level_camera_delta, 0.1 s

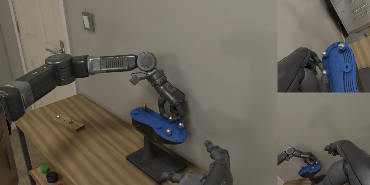R 82 429 561, -44 22 87, 84 -25 48, 96, tips 15 -12 123, 21 106 124, 4 106 125, -13 107 122, -28 104 102. L 83 582 992, 0 100 0, -81 0 59, 4, tips 18 -33 106, 18 -60 107, 6 -44 65, -10 -42 59, -21 -41 53. Base. Camera 785, -2 43 90, 100 6 0

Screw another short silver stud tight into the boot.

R500500500500500500500 L501500500500497500501t500501501m500499499r500499499l499500499 B500500500
